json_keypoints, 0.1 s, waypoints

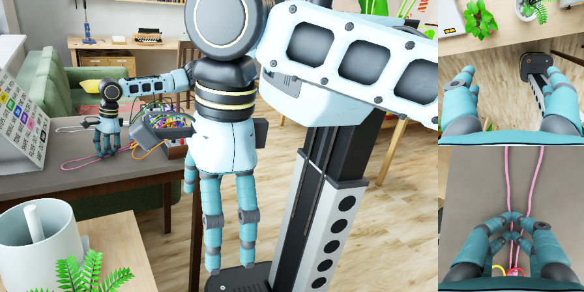R 554 -316 18, 14 8 -99, 54 -84 1, 0, tips 19 -3 132, 19 6 133, -19 5 131, -19 -5 131. L 366 363 291, 0 0 -100, 0 -100 0, 112, tips 19 66 131, 19 -66 131, -19 -66 131, -19 66 131. Base. Camera 453 622 525, -28 -85 -46, -96 27 8
{"right": {"points": [537.0, -326.0, 136.7, 548.5, -308.0, 18.2, 559.3, -324.8, 18.4], "thumb": [18.8, -3.2, 132.0], "index": [18.6, 6.3, 133.1], "middle": [-18.6, 4.8, 131.0], "ring": [-18.6, -5.1, 130.9]}, "left": {"points": [366.5, 363.5, 410.8, 366.5, 297.5, 291.0, 366.4, 429.2, 290.7], "thumb": [18.6, 66.1, 131.0], "index": [18.6, -66.1, 131.0], "middle": [-18.6, -66.1, 131.0], "ring": [-18.6, 66.1, 131.0]}, "base": [0.0, 0.0, 0.000]}

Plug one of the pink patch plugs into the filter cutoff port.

{"right": {"points": [556.3, -311.8, 126.5, 568.4, -292.8, 8.2, 579.2, -309.6, 8.3], "thumb": [18.8, 20.7, 117.6], "index": [18.6, -29.4, 108.1], "middle": [-18.6, -26.6, 109.5], "ring": [-18.6, 25.9, 110.2]}, "left": {"points": [366.1, 361.4, 410.8, 366.0, 295.6, 290.8, 365.9, 427.3, 290.9]}, "base": [0.2, -0.1, 0.000]}
